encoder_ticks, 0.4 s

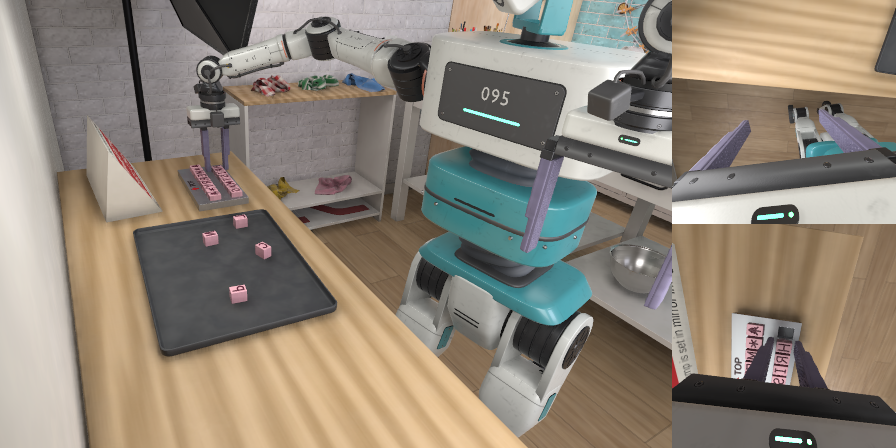R joints 55 100 -80 63 -73 71 64, 237 -744 34, 0 0 -100, -97 22 0, 38. L joints 105 63 -71 132 118 -108 77, 290 241 255, 0 0 -100, 4 -100 0, 128. Torso joints 388. Base. Camera 810 375 530, -60 -64 -48, -75 66 6
2673,3182,1141,2765,1218,2856,2774,38,3241,2764,1243,3554,3390,814,2928,128,388,0,0,2048

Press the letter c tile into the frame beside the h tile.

2679,3207,1185,2799,1192,2900,2780,38,3241,2764,1243,3554,3390,814,2928,128,388,0,0,2048
